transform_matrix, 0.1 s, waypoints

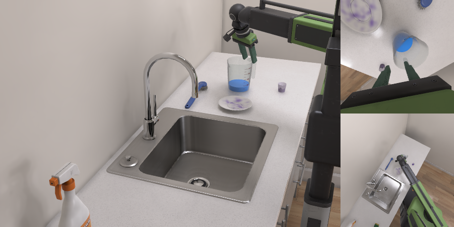R 501 567 1080, 40 -16 -90, 49 87 7, 46. Camera -1402 166 1782, 82 35 -46, 38 -93 -2
matrix: -0.774 0.492 0.399 0.501 0.471 0.868 -0.157 0.567 -0.423 0.067 -0.903 1.080; gripper: 0.046

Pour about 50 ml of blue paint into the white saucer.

matrix: -0.780 0.494 0.385 0.502 0.474 0.867 -0.153 0.567 -0.410 0.063 -0.910 1.098
